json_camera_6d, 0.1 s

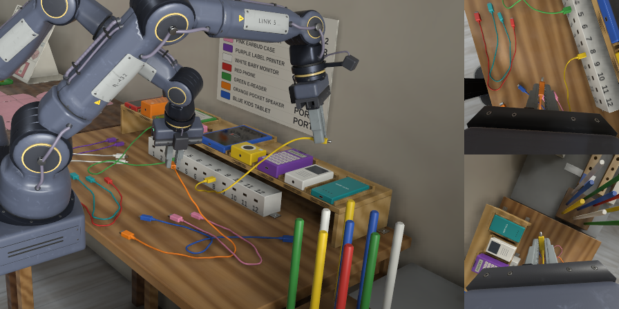R 182 -39 1296, 19 95 26, -34 31 -89, 11. L -142 17 1500, -17 73 66, 95 -6 31, 11. Base. Camera 696, 5 -93 -35
{"right": {"position": [0.182, -0.039, 1.296], "rotation": [0.921, -0.078, -0.383, -0.341, 0.314, -0.886], "gripper": 0.011}, "left": {"position": [-0.142, 0.017, 1.500], "rotation": [-0.270, -0.679, 0.683, 0.948, -0.062, 0.313], "gripper": 0.011}, "base": [0.000, 0.000, 0.000]}

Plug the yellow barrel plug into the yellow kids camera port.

{"right": {"position": [0.181, -0.039, 1.296], "rotation": [0.921, -0.078, -0.383, -0.341, 0.314, -0.886], "gripper": 0.000}, "left": {"position": [-0.144, 0.040, 1.544], "rotation": [-0.247, -0.681, 0.690, 0.955, -0.052, 0.290], "gripper": 0.000}, "base": [0.000, 0.000, 0.000]}
